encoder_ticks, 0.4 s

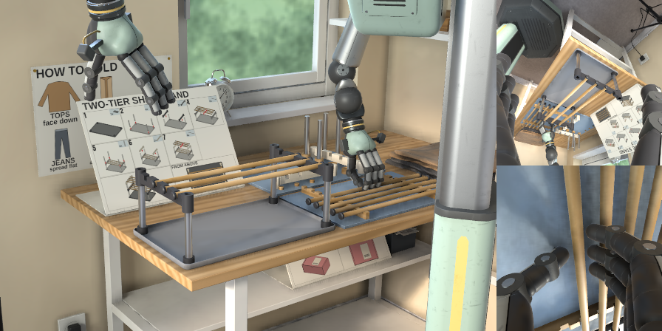R joints 49 73 -121 96 -33 1 -36, 145 -421 35, -29 23 -93, -74 56 37, 18, tips 0 -20 145, 23 16 147, 0 16 147, -23 17 147. L joints 127 68 -132 108 -71 23 -60, 460 361 405, -4 -26 -97, 99 -14 0, 126, tips 0 76 145, 23 -74 147, 0 -74 147, -23 -74 147. Torso joints 927. Base. Camera -114 1518 666, 28 -92 -29, -96 -29 1
2602,2879,674,3141,1676,2058,1642,18,0,-20,145,23,16,147,0,16,147,-23,17,147,3488,2819,543,3280,1242,2313,1370,126,0,76,145,23,-74,147,0,-74,147,-23,-74,147,927,0,0,2048

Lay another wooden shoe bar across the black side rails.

2602,2879,674,3141,1676,2059,1642,5,0,-14,145,23,7,147,0,8,147,-23,9,147,3488,2819,543,3280,1242,2312,1370,126,0,76,145,23,-74,147,0,-74,147,-23,-74,147,927,0,0,2048
